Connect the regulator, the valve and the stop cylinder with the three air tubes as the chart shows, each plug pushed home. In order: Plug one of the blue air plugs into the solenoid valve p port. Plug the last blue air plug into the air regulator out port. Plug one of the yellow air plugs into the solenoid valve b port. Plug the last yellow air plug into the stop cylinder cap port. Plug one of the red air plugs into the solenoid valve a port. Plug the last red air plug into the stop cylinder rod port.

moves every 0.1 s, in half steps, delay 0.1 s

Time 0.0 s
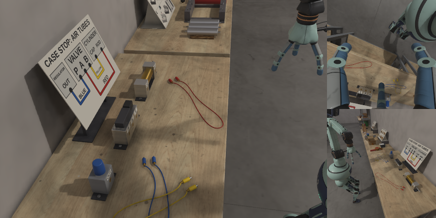C538 R603638478499600501471500404142t500418647i571541647m429541647e637554400

hold
R500504500
R502514499e500514500
R502524499e499528498
R502534499e497542499
R503540501500500500500e497544499
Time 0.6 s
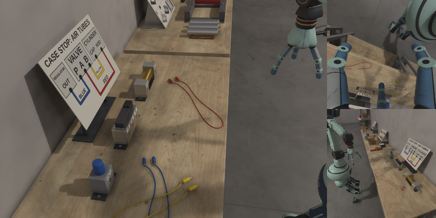C538 R604643478499600501471500404142t500418647i571541647m429541647e636559400

R500550500e496544501
R498544501e498540501
R498540501e499540498
R500538500e499540498
R500540500e499540498
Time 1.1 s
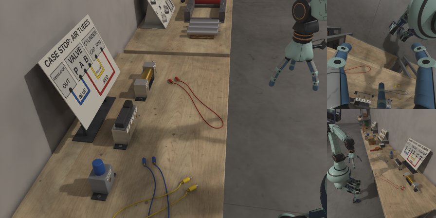C538 R604655478500600500471500404142t500418647i571541647m429541647e636571400

R498540501e497540499
R498540501e497540499
R500540500e497538499
R500540500e497538497
R500538500e497540497
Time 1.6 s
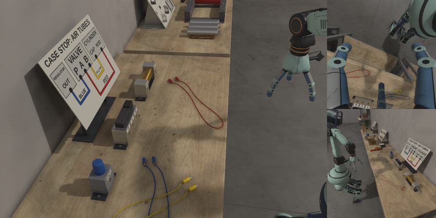C538 R603667478500600500471500404142t500418647i571541647m429541647e635582400

R500542500e495542498
R498544501e493542498
R498542501e492542497
R500540500e491542495
R499540498e491544495
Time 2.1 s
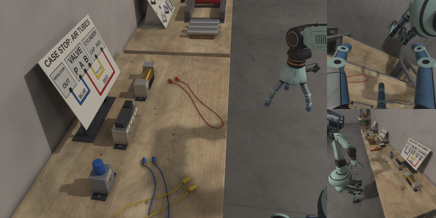C538 R603678478499600500471500404142t500418647i571541647m429541647e633594399

R500536500e491546493
R500528500e489546489
R502516499e493532492
hold
hold
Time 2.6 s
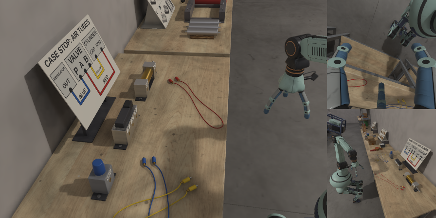C538 R604684478499600501471500404142t500418647i571541647m429541647e631603397

hold
hold
hold
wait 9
R481502495500494500500t500507500i494497500m506497500
R459504488498486501500t500512500i490494500m510494500
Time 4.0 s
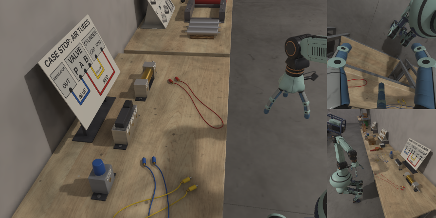C538 R603684478500600500472500404142t500418647i571541647m429541647e631603398

R432504482497476497500t500511500i490494500m510494500
R411504477498470494500t500509499i491495499m509495499
R396508472499468492500t500506500i491495500m509495500
R391508468501468491500t500505500i490495500m510495500
R388508467503470492500t500506500i490494500m510494500
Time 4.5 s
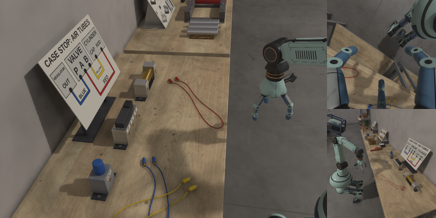C538 R578686471507600500500500400111t500434647i554531647m446531647e630602408

R388508467507472491500t500507500i490494500m510494500
R385508466512476491500t500508500i490494500m510494500
R386508468515482494500t500508500i490494500m510494500
R387508465516486496500t500508500i490494496m510494496
R387508465519488499500t500508500i490494492m510494492
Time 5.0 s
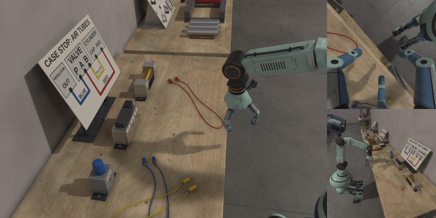C538 R550688463514598512519509402084t500444647i541524647m459524647e615606419

R385508466522490502500t500508500i489494487m511494487
R388508467523494504500t500510497i490494489m510494489
R390508466524496507500t500512493i490495493m510495493
R387508465523498510500t500512490i491495498m509495498
R387508465523500515500t500512488i495497499m505497499
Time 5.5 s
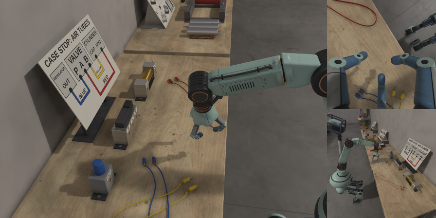C538 R519689454511594533525530408049t500460642i525515633m475515633e594617419

R388510467524502516500t500511492i495497500m505497500
R386510468523504519500t500508496
R388512467520506522500t500506499i498499500m502499500
R391524468518506523500t500505500
R398538471516504519500t500502501
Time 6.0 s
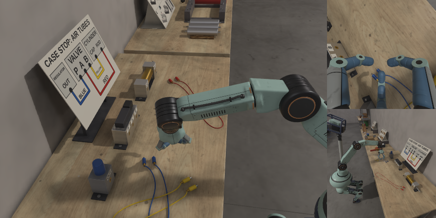C538 R488692445499586551515551415031t500474633i519511633m481511633e573634412

R418556477512504515500t500503500
R442566484510504509500
R465554494t500502499
R483538496
R493522498
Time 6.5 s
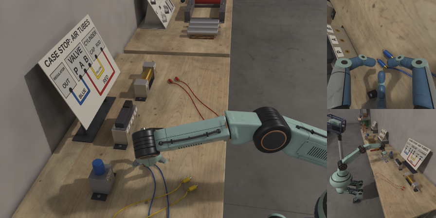C538 R471706440494581558507559419029t500477633i519511633m481511633e561652408

R497514499
R498508501499500498500
hold
hold
hold
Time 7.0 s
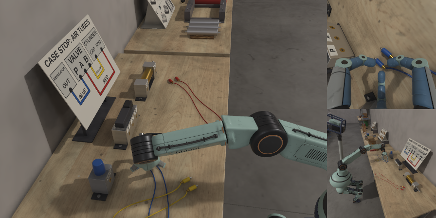C538 R470709440494581558508558419028t500478632i519511633m481511633e560653408

R518494497
R538486493
R558476488
R569472485500500500500
R576470485
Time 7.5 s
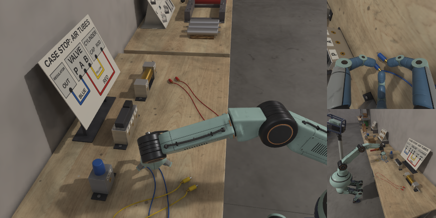C538 R481704438494581559508559420028t500478632i519511633m481511633e570637408

R577470487
R576470485
R574470486
R566474487
R558478488
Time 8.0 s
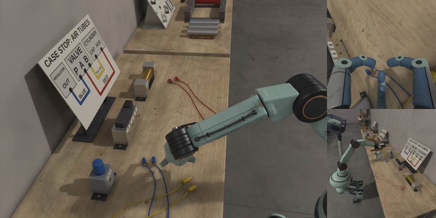C538 R500697434493581559507559420028t500478632i519511633m481511633e588620409

R538484492
R518492497
R506498500
hold
hold
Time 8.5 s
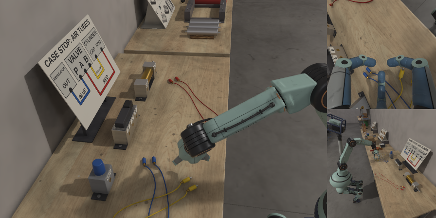C538 R507694433494581558508559419028t500478632i519511633m481511633e593617409

hold
B501499500
B505495501
B510490503
B516484504
B521480505
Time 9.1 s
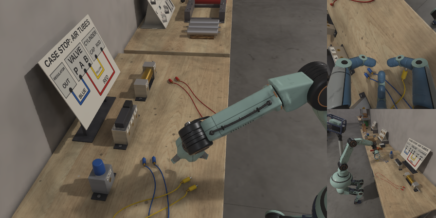C538 R505694437494581559508559420028t500478632i519511633m481511633e590617414

B525475506
B529472506
B532469507
B534466508
B535465508
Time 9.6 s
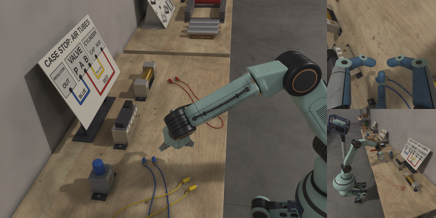C538 R492694453492581558510559420028t500478632i519511633m481511633e578617432

B536465508
B536465509
B535466509
B533468508
B530470507
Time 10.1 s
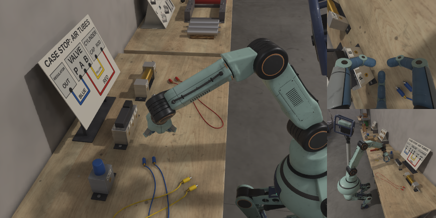C538 R478694473490581558513559420028t500478632i519511633m481511633e564617454

B527473506
B523477505
B519482504
B514487503
B508492502
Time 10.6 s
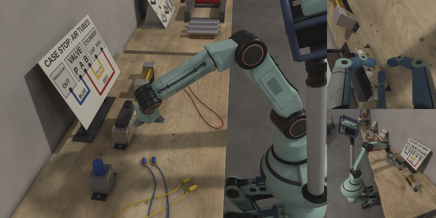C538 R468694484489581558514559420028t500478632i519511633m481511633e555617467

hold
hold
hold
hold
hold
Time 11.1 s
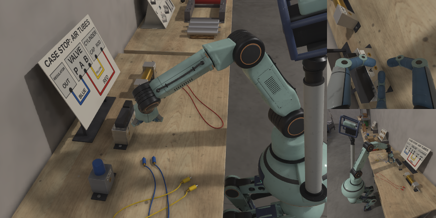C538 R468694485489581558514559420028t500478632i519511633m481511633e555617468

R505498482500498500500
R511498459498494501500
R519496432497494503500
R525494411495498506500
R528496400495502506500
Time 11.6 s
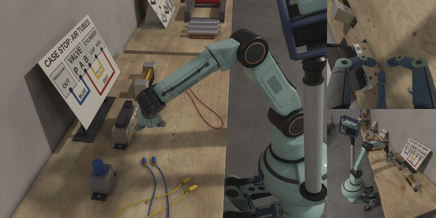C538 R472693470485582556515558420028t500478632i519511633m481511633e558615465

R530502397495504506500
R528518400497504505500
R524536407498504501500
R517552430503504495500
R511558455504502493500
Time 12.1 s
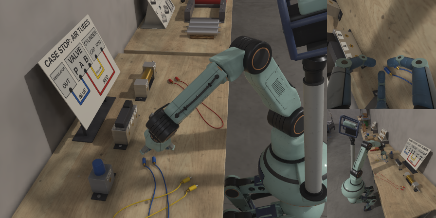C538 R479702444486581556512558419028t500478632i519511633m481511633e555618455

R506546477504500493500
R503530491502498493500
R501518496
R499512498
R500506500
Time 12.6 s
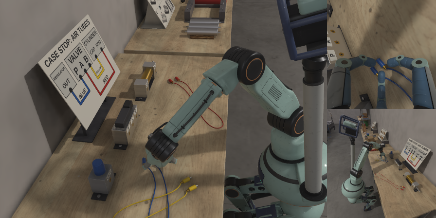C538 R479708442489581557515558420028t500478632i519511633m481511633e551622451

R500502500502500499500
hold
hold
hold
R489512505
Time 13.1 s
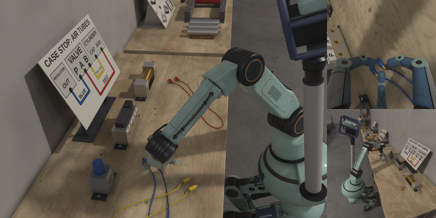C538 R479709442489581558515559421028t500478632i519511633m481511633e551623451

R478522509
R477524507
R484520503
R494516502
R498512501
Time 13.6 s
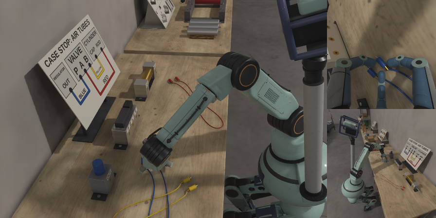C538 R475714443489581558515559421028t500478632i519511633m482510632e547626450

R499508502
hold
Rt500505500i496498500m503499501
hold
Ri495498500m503499501
Rt500504500i495498500m504499501
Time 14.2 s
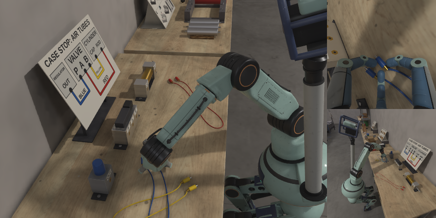C538 R474714443489581558515559420020t500482632i516508632m484508632e547626450

Rt500504500i495498500m504499501
Ri495498500m504499500
Rt500504500i495498500m505499500
Rt500499500i499500500m505499500
Rt500501499i497499498m503500499
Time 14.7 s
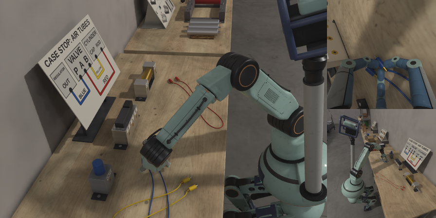C538 R474714443489581558514559420012t500486633i512506633m487506633e547626450

Rt500503498i494497496m506498496
Rt500505498i493497496m507498496
Ri493497496
hold
hold
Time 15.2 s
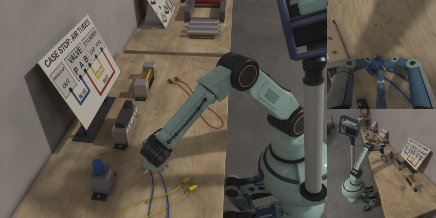C538 R474714443489581558515559421010t500488631i511506633m487505633e547626450

hold
Rt500504498i490495493m510496494
R501500502t500505498i489494492m511496493
R501496502i488494491m512495492
R501490502t500505498i488494491m512495492
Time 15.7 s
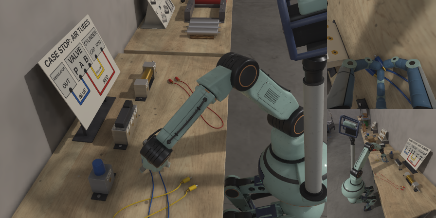C538 R474714443489581558515559421007t500490629i511505633m488505633e547626450

R501484502
R500472500t500503499i490495492m510497493
R500464500i490496494m510499495
R500472500
R500484500
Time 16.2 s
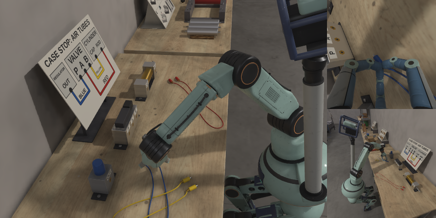C538 R475707443489581558515559421003t500493629i509503632m489502631e549624451

Rt500502499m510499494
Rt500500501i493498496m507500497
hold
hold
R502482506499498502500t500502499i490496494m509499495
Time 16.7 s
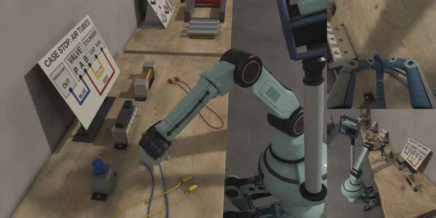C538 R475706443489581558515559421003t500492630i510504633m489502632e549624451

R504464513495492506500t500503498i489496492m511498493
R507454523496472507500
R509452531498450509500t500501500i492497495m508500496
R512458538503438510500
R511466545505432509500t500502500i490497494m509499496
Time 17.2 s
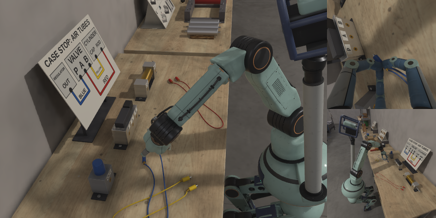C538 R476695450465580549536560429003t500493630i510503633m489502632e565611463

R512478548508430506500t500503498i489496492m510498494
R513490550514432504500t500504498i488495491m512497493
R507502552518434503500t500505497i486494490m513496491
R502514554520436502500i485493488m514496490
R488528550520440498500t500506496i484493488m515495489
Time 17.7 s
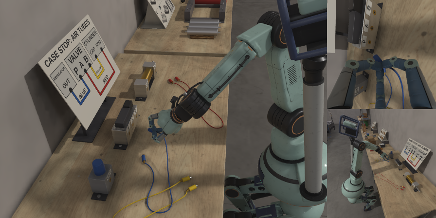C538 R477693464436572527567569473002t500494630i510503634m490502633e585604476

R475538541520448496500
R465544529513468496500
R465544521507488494500
R468536512505498494500
R475524506503502497500t500504497i486494489m514497491
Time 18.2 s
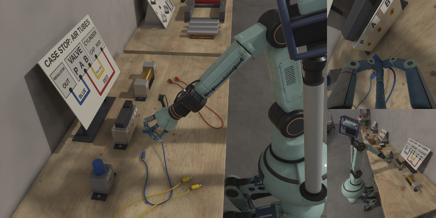C538 R469703471434573518574567500002t500494630i509503634m490502633e577606475

R486514502t500504498i487495490m512497492
R492508502t500503498i488495491m512498493
R496504501
R496504501
R498502501499500498500
